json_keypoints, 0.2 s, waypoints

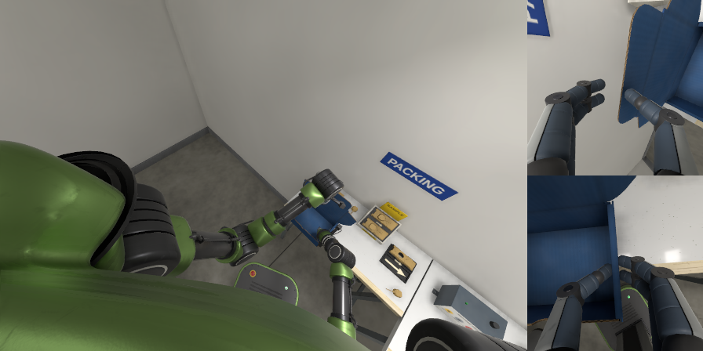R 415 -195 60, 43 -21 -88, -45 -89 0, 4, tips 0 -10 145, 12 11 146, -12 11 146. L 545 -130 290, 71 -37 -60, -53 28 -80, 28, tips 0 23 145, 12 -22 147, -12 -22 147. Base. Camera 97 23 964, 50 19 -84, 35 -94 0
{"right": {"points": [363.4, -169.8, 165.3, 420.1, -184.7, 59.9, 409.1, -206.2, 59.8], "thumb": [0.0, -10.1, 145.0], "index": [11.5, 11.2, 146.4], "middle": [-11.5, 11.1, 146.1]}, "left": {"points": [460.2, -86.2, 362.3, 532.2, -123.8, 270.8, 557.6, -137.2, 308.8], "thumb": [0.0, 22.6, 145.4], "index": [11.5, -22.1, 146.7], "middle": [-11.5, -22.1, 146.7]}, "base": [0.0, 0.0, 0.000]}

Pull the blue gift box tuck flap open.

{"right": {"points": [363.1, -170.0, 163.4, 418.5, -186.6, 57.8, 409.4, -204.4, 57.7], "thumb": [0.0, 3.8, 138.2], "index": [11.5, -1.4, 141.5], "middle": [-11.5, -1.4, 140.7]}, "left": {"points": [461.3, -86.3, 333.8, 534.8, -124.7, 244.5, 557.3, -136.6, 278.2], "thumb": [0.0, 16.6, 143.4], "index": [11.5, -17.1, 145.2], "middle": [-11.5, -17.1, 145.2]}, "base": [0.0, 0.1, 0.000]}
